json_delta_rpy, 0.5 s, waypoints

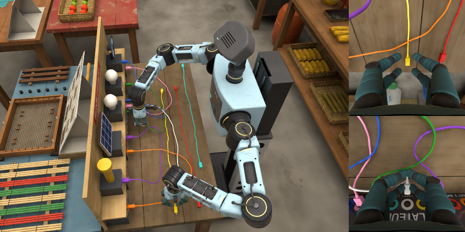R 462 -106 47, 0 0 -100, -1 100 0, 0, tips 18 -4 129, 19 5 130, -19 12 130, -19 -11 131. L 330 341 68, 0 0 -100, -100 -2 0, 21, tips 19 19 131, 19 -19 131, -19 -19 131, -19 19 131. Base. Camera 372 789 1229, -6 -61 -79, -100 10 0

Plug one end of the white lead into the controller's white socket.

{"right": {"position": {"x": 27.6, "y": -0.3, "z": 1.3}, "rotation": {"roll": 0.0, "pitch": 0.1, "yaw": 0.5}, "thumb": {"thumb_x": 0.1, "thumb_y": 30.3, "thumb_z": -23.7}, "index": {"index_x": 0.0, "index_y": -43.4, "index_z": -44.6}, "middle": {"middle_x": 0.0, "middle_y": -45.4, "middle_z": -40.3}, "ring": {"ring_x": 0.0, "ring_y": 46.2, "ring_z": -42.9}}, "left": {"position": {"x": 0.2, "y": 0.0, "z": -0.3}, "rotation": {"roll": 0.1, "pitch": 0.0, "yaw": 0.0}, "thumb": {"thumb_x": 0.0, "thumb_y": 0.4, "thumb_z": -0.1}, "index": {"index_x": 0.0, "index_y": -0.4, "index_z": 0.3}, "middle": {"middle_x": 0.0, "middle_y": 0.1, "middle_z": -0.1}, "ring": {"ring_x": 0.0, "ring_y": -0.1, "ring_z": 0.0}}, "base": {"forward": 0.0, "left": -0.1, "turn_left": 0.0}}
